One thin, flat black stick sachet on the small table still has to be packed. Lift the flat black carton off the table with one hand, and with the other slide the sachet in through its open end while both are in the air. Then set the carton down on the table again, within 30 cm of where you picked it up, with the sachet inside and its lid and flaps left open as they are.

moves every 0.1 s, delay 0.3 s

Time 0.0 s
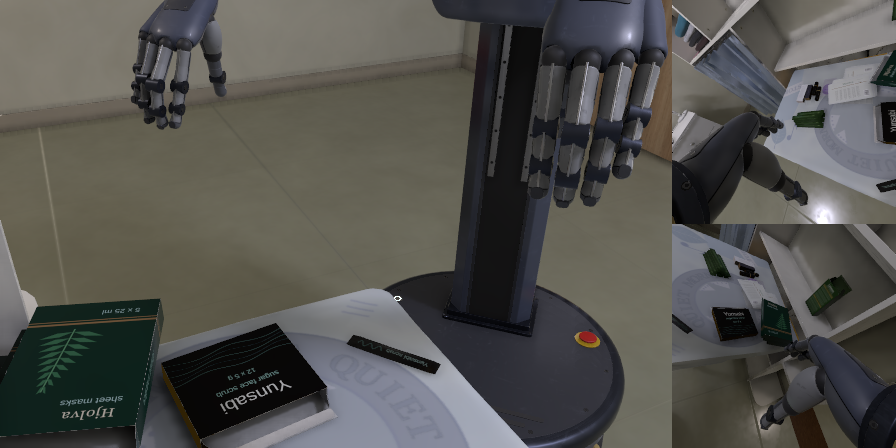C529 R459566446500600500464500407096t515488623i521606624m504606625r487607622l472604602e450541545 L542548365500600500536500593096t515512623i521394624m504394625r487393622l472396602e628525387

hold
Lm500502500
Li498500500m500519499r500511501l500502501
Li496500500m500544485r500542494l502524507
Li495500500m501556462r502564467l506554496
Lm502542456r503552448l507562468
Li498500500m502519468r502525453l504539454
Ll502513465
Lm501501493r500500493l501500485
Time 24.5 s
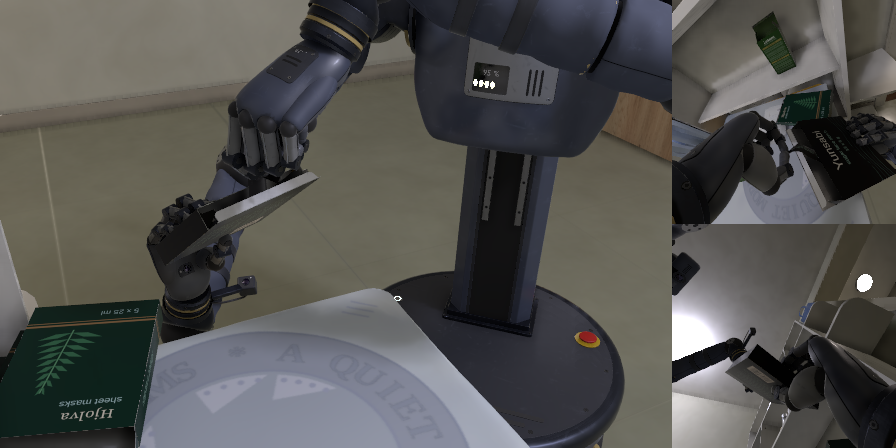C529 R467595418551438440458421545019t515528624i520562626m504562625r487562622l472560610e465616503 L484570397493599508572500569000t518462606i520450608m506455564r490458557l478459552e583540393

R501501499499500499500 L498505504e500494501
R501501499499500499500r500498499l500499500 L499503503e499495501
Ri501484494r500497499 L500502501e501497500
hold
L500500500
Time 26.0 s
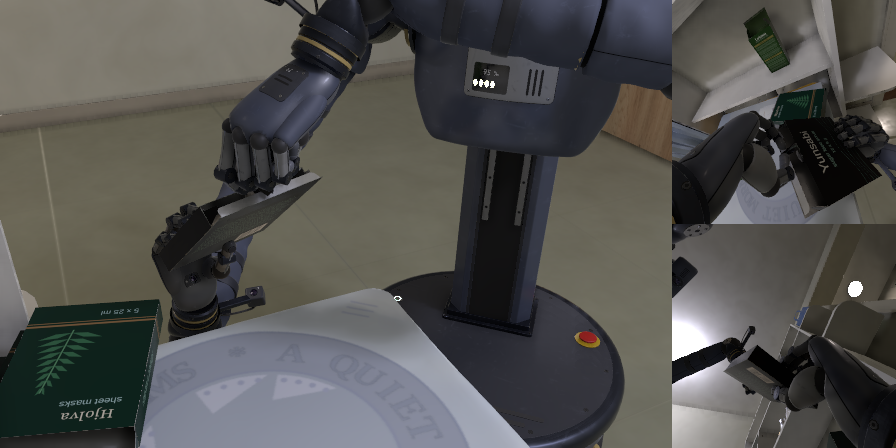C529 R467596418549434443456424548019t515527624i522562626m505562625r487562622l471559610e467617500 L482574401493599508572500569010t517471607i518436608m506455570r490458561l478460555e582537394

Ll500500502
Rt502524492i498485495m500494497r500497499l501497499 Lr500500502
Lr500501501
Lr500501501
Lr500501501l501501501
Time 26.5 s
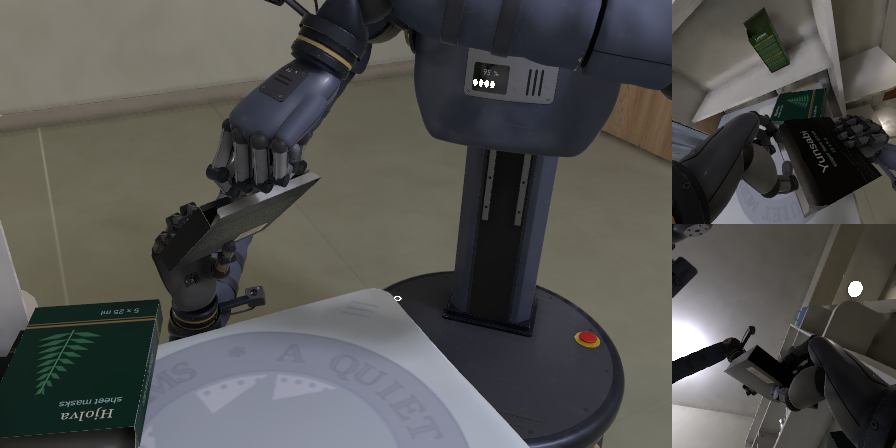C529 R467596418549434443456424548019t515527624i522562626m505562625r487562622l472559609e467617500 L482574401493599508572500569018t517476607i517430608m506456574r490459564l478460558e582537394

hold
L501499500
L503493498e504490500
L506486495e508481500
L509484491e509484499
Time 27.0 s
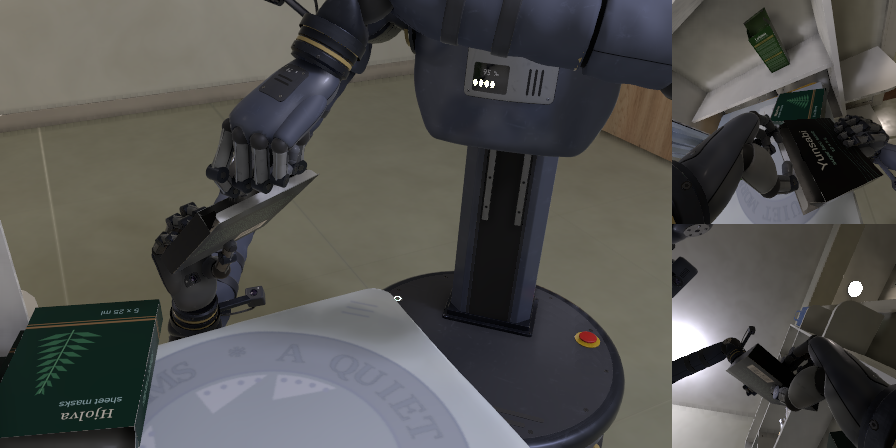C529 R467596418549434443456424548019t516528624i520562626m505562625r487560621l472558609e467617500 L482574401493599508572500569018t517476607i517430608m506456574r490460566l479461559e582537394

L511484489
L512485488
L512487489
L508493493
hold
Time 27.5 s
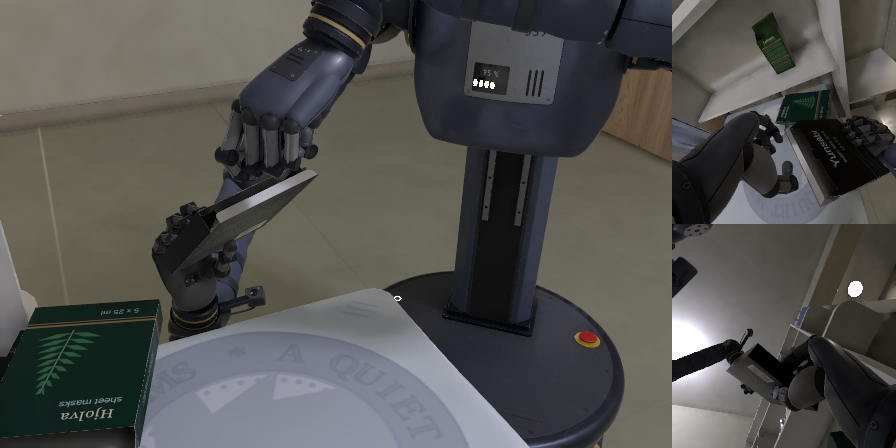C529 R467596418549434443456424548019t516528624i520562626m505562625r487560621l472558609e467617501 L487567396493599508572500569018t517476607i517430608m506456574r490460566l479461559e588531392

hold
R500503501503502503500 L512500496
R500506502507503506500 L525500492
R499508502510504508500 L533499489
R499509502511505509500 L535500488e535499491
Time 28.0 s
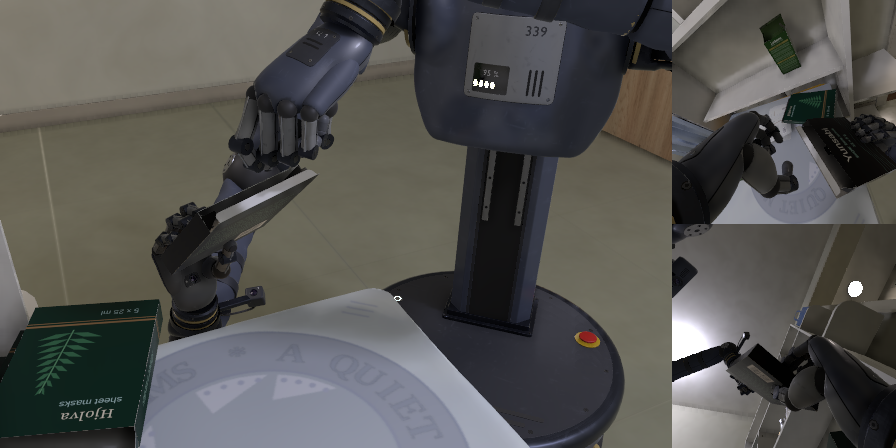C529 R467597418550436441457423547019t516528624i520562626m505562625r487560621l472558609e466617501 L491564393493599508572500569018t517476607i517430608m506456574r490460566l479461559e592530391

R499510502512506510500 L537500488e537500492
R499510502512506510500 L538500487e537505493
R499510502512506510500 L537500487e537505495
R499510502512506510500 L537500487e535503498
R499509502512505511500 L537500488
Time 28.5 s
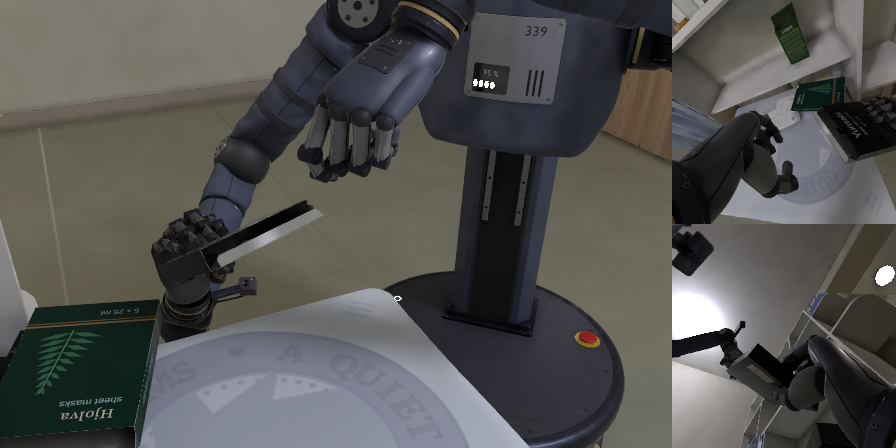C529 R467602418552457426474410534019t516528624i520562626m505562625r487560621l472558609e460612512 L509564388492599508572500569018t517477607i517430608m506456574r490460566l479461559e611532386

R499509502512505510500 L536500488
R499509502512506510500 L531500489
R500510502512506510500 L523500492
R500509501511505509500 L512500496
R499509501509504508500 L504500499
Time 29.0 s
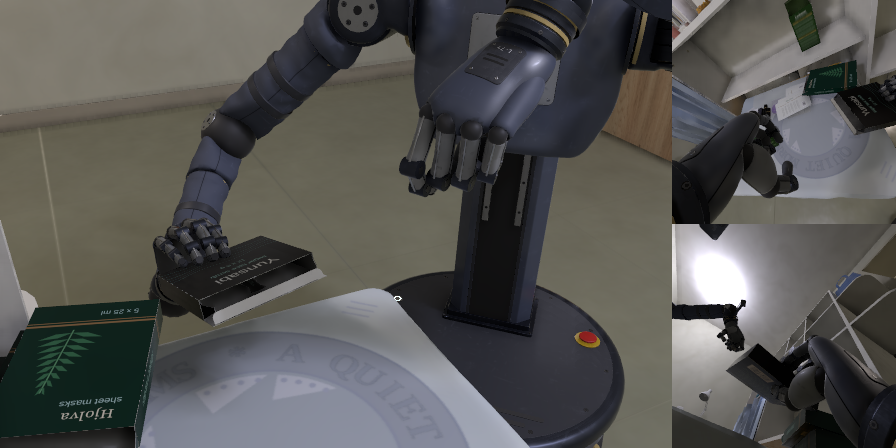C529 R466610418548489413498401511019t516528624i520562626m505562625r487560621l472558609e454604523 L530564380492599508572500569018t517477607i517430608m506456574r490460566l479461559e631535386

R499510501506503505500e495490505
R499512501503501502500
R500515500
R500516500
R499515500
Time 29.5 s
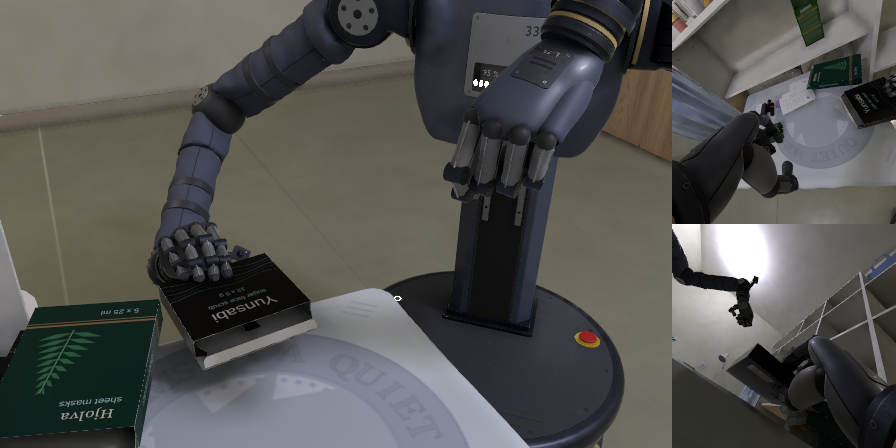C529 R466615419543507410510401497019t516528624i520562626m505562625r487560621l472558609e451598528 L534564379493599508572500569018t517477607i517430608m506456574r490460566l479461559e634535386

R499514500
R500509500
hold
hold
hold
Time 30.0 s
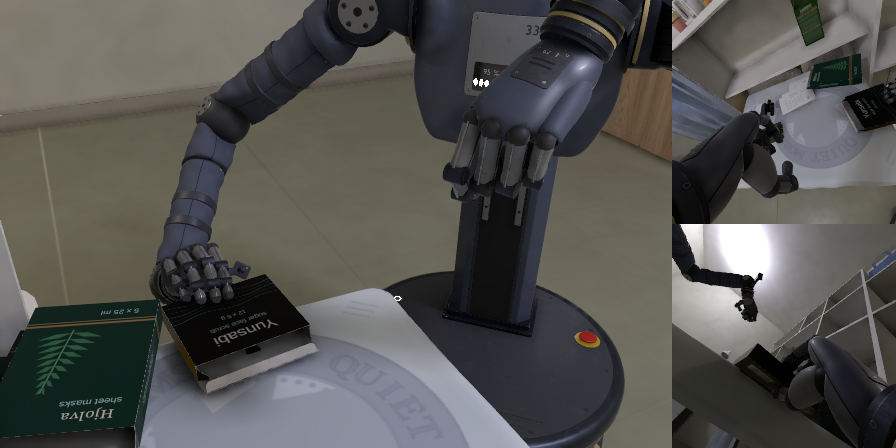C529 R465624419543507410510401496019t516528624i520562626m505562625r487560621l472558609e453603525 L534565379493599508572500569018t517477607i517430608m506456574r490460566l479461559e634535386

hold
hold
hold
hold
hold
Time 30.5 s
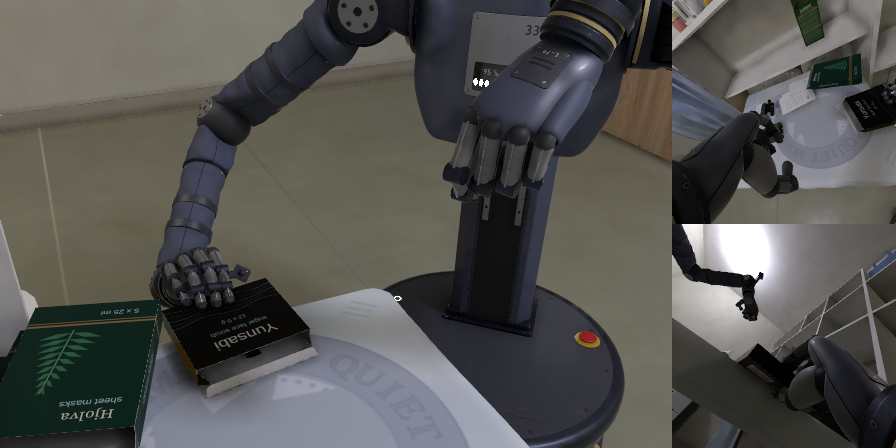C529 R465624419543508410510401496019t516528624i520562626m505562625r487560621l472558609e453602525 L534564379493599508572500569018t517477607i517430608m506456574r490460566l479461559e634535386

hold
Rt501519494i500487496m500495498
Rt500507499i500495499m500498500r500499500l500499500
Rt500499500i500501500m500501500r500501500l500501500
Rt500498500i500502500m500502500r500502500l500502500
Rt500498500i500503500m500504500r500504500l500503500
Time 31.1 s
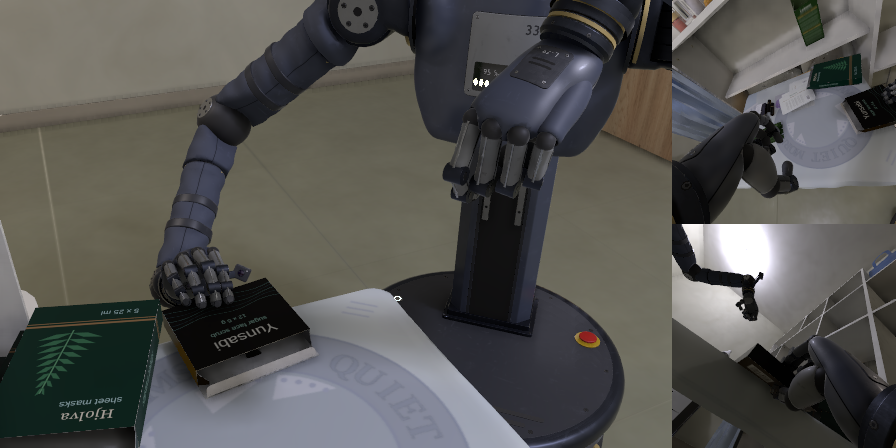C529 R465624419543508410510401496021t517527625i521563626m504562625r487560621l472557609e453602525 L534564379493599508572500569018t517477607i517430608m506456574r490460566l479461559e634535386

Rt500497500i500504500m500504500r500505500l500505500
Rt499490499i500512499m500511500r500511500l499515500
Rt499491500i500512499m500511500r500512500l500517500
Rt499494500m500509500r500511500l500514500
Rl501508500
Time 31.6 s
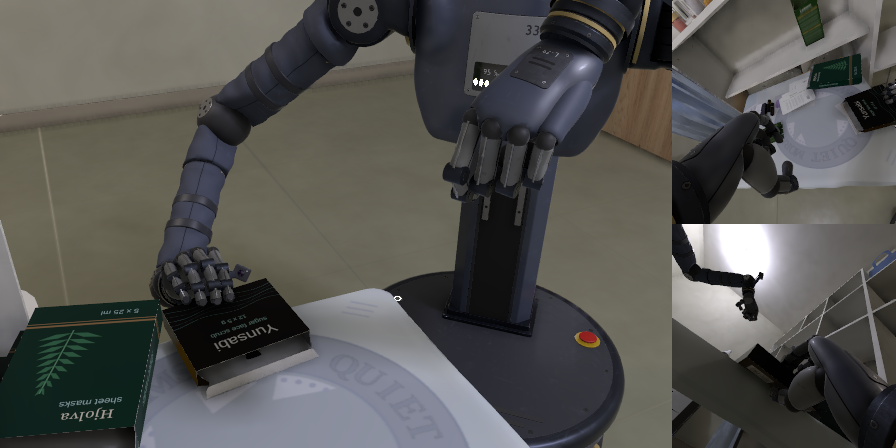C529 R465624419543508410510401496031t516522625i520569626m504568625r487567621l472564609e453602525 L534564379493599508572500569018t517477607i517430608m506456574r490460566l479461559e634535386

hold
hold
hold
hold
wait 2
R500500501
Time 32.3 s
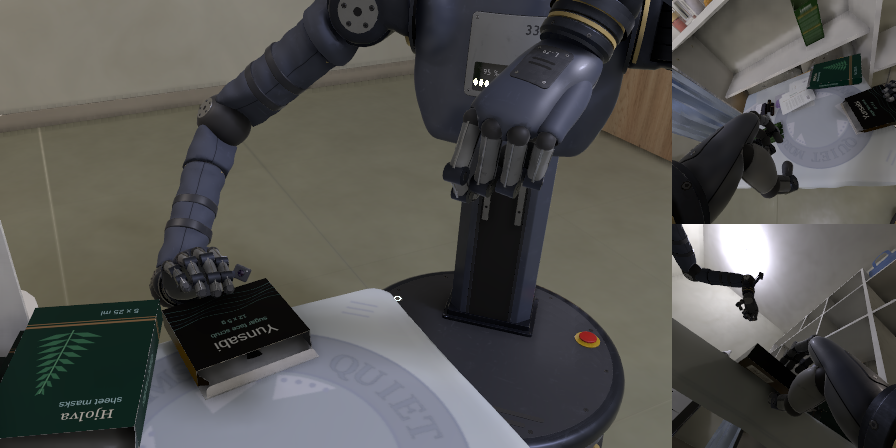C529 R465624419543508410510401496046t515516624i521578625m504577625r487578621l472580609e453602525 L534564379493599508572500569018t517477607i517430608m506456574r490460566l479461559e634535386

R495499510
R489497519
R488495520502500501500
R490492516505501501500
R494490508510501502500
R498488501515500503500
R500487497516501503500
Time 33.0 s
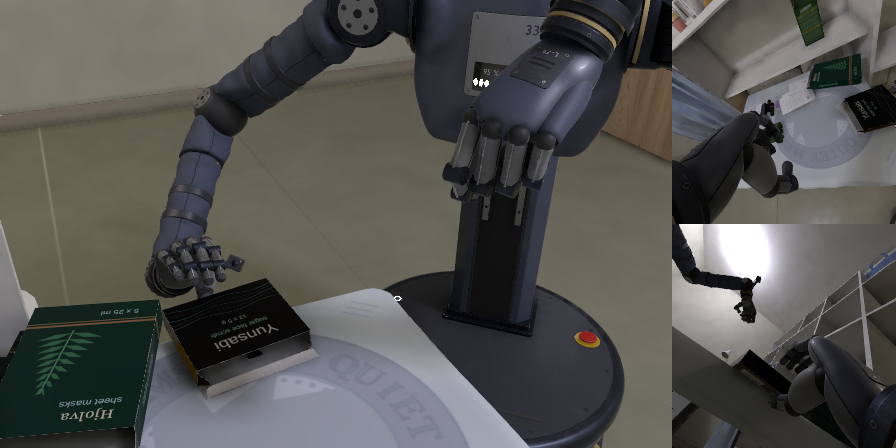C529 R461622426542510410511401494046t515516624i521578625m504577625r487578621l472580609e450596531 L534564379493599508572500569018t517477607i517430608m506456574r490460566l479461559e634535386

R502489495515501503500
R505492491510500502500
R508495486505500501500
R510498482
R511499481
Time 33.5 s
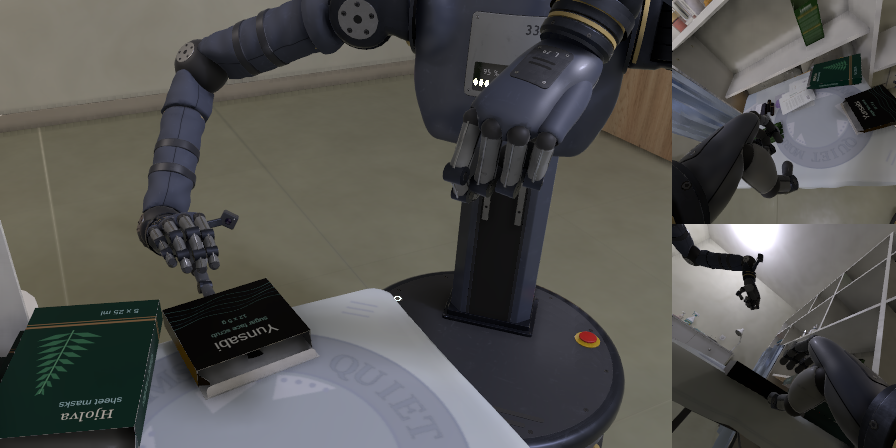C529 R461617425540536416516407467046t515516624i521578625m504577625r487578621l472580609e442579536 L534564379493599508572500569018t517477607i517430608m506456574r490460566l479461559e634535386

R511500480
R511500481
R507498488
R502495497
R494489511
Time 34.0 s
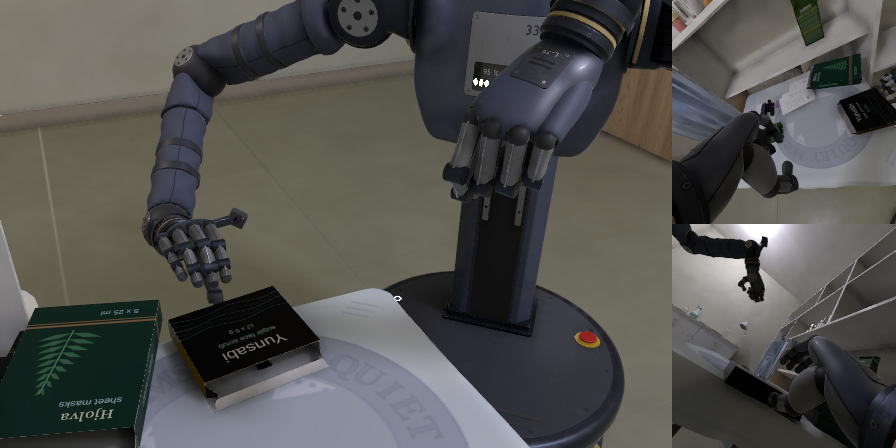C529 R467617415540538416516407466046t515516624i521578625m504577625r487578621l472580609e444586531 L534564379493599508572500569018t517477607i517430608m506456574r490460566l479461559e634535386

R487483523
R483478530
R482475532
R485477527
R489482520
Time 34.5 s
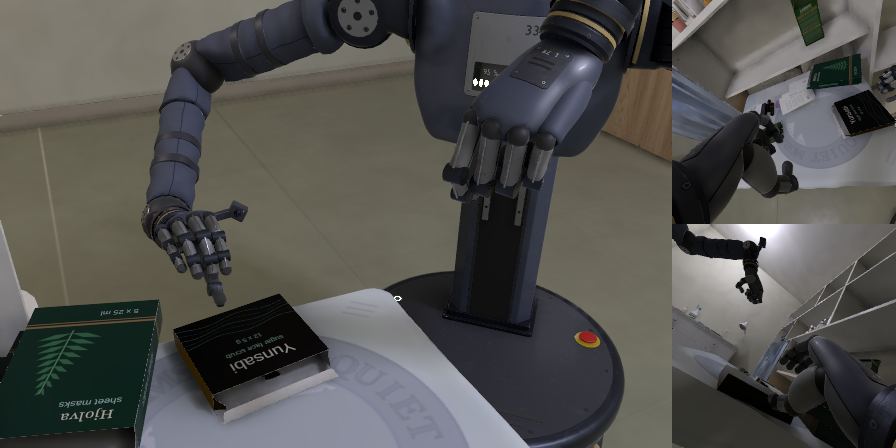C529 R464611420540538416516407466046t515516624i521578625m504577625r487578621l472580609e441574536 L534564379493599508572500569018t517477607i517430608m506456574r490460566l479461559e634535386

R494490511
R498496503
hold
hold
hold
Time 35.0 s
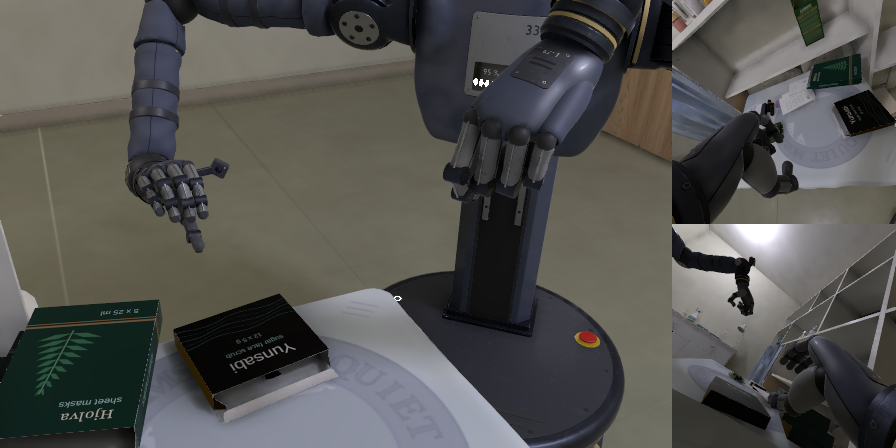C529 R458602431540538416516408466046t515516624i521578625m504577625r487578621l472580609e436550532 L534565379493599508572500569018t517477607i517430608m506456574r490460566l479461559e634535386

hold
hold
hold
hold
hold
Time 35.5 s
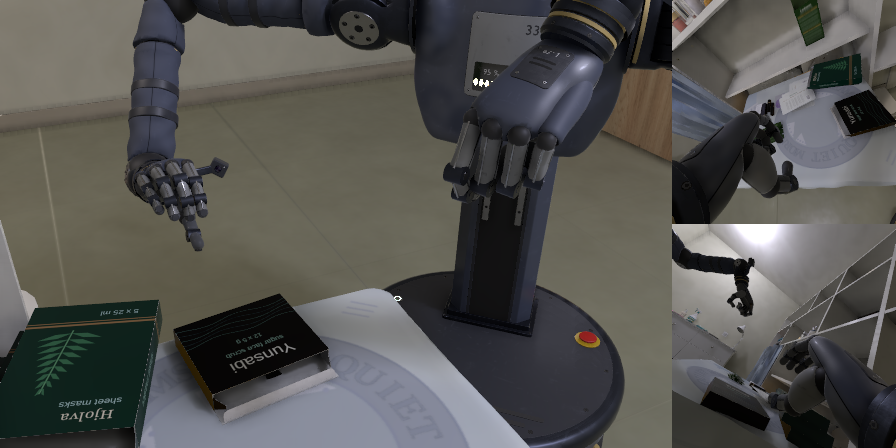C529 R457601431540538416516407466046t515516624i521578625m504577625r487578621l472580609e436550532 L534564379493599508572500569018t517477607i517430608m506456574r490460566l479461559e634535386

hold
hold
hold
hold
hold
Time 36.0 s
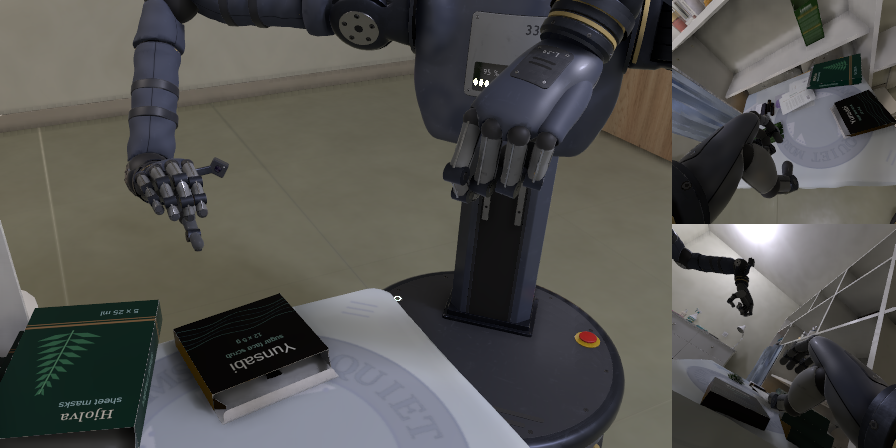C529 R457601431540538416516407466046t515516624i521578625m504577625r487578621l472580609e436550532 L534564379493599508572500569018t517477607i517430608m506456574r490460566l479461559e634535386

done
